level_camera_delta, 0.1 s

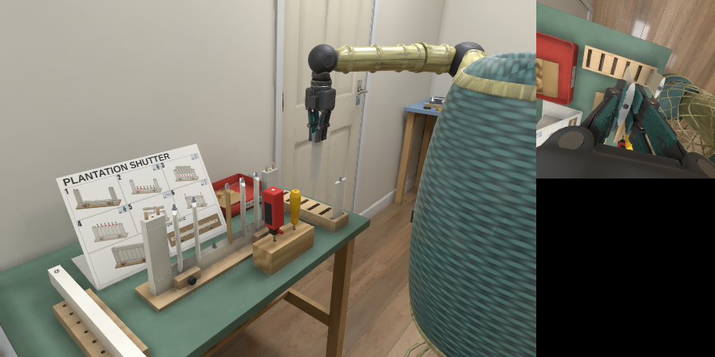R 161 325 1136, 0 100 1, 74 1 -67, 11. Base. Camera 623, 0 39 92, 100 0 0

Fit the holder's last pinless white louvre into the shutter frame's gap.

R499446499500492499489 B500500500
